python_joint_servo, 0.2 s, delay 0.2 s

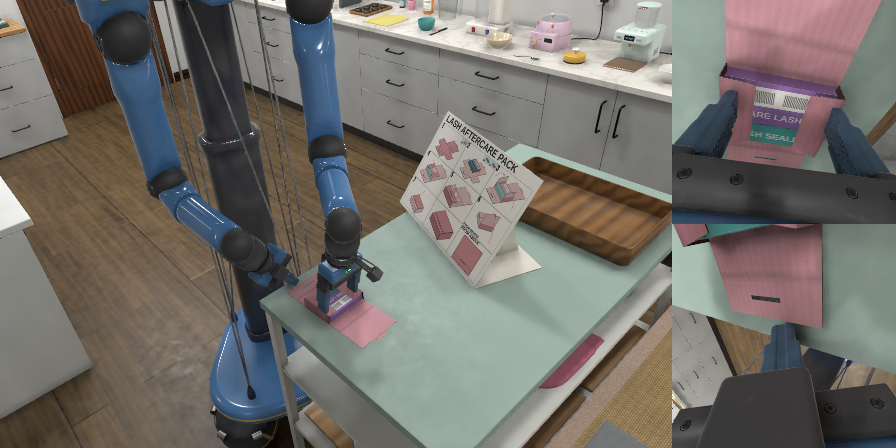R joints -15 -6 97 35 -93 -3, 339 -12 17, -19 54 -82, 28 -77 -57, 0. L joints -19 16 80 7 -104 -141, 477 54 40, -15 -6 -99, 32 -95 1, 84. Torso joints 785. Base. Camera 1329 -286 897, -75 31 -58, 43 90 -8
right.servo_j([-0.270, -0.113, 1.692, 0.608, -1.617, -0.056])
right.gripper.move(0.000)
left.servo_j([-0.329, 0.283, 1.402, 0.114, -1.809, -2.463])
left.gripper.move(0.084)
torso.move(0.785)
base.move(0.000, 0.000, 0.000)

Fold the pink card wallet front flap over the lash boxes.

right.servo_j([-0.271, -0.102, 1.684, 0.609, -1.620, -0.053])
left.servo_j([-0.329, 0.286, 1.379, 0.110, -1.800, -2.460])
